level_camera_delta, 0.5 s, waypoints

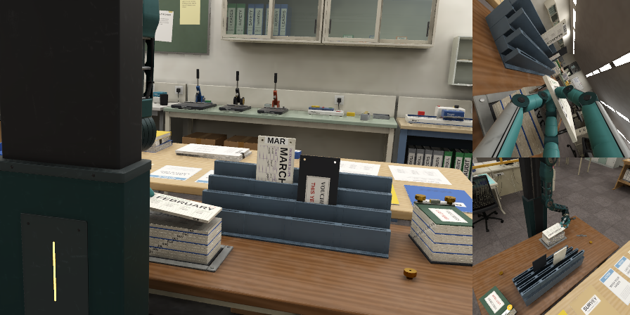R -203 342 1153, 97 2 24, 22 -49 -84, 1, tips 0 -5 152, 13 7 152, -6 3 151. Base. Camera 461, 1 19 98, 100 -4 0

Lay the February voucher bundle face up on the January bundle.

R500511500503499512521t500522485i471484478m527485478 B500500500
